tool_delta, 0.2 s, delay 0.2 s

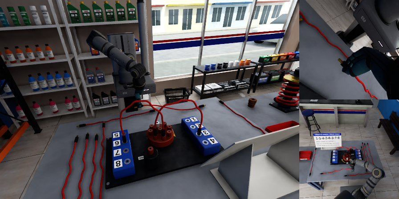R -79 431 713, 12 92 -37, -20 39 90, 10, tips 13 28 104, 17 50 105, 3 50 105. Base. Camera 531, -2 48 88, 100 5 0

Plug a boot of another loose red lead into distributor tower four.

R478474458535485510490t501522491i500486494m500491496 B500500500
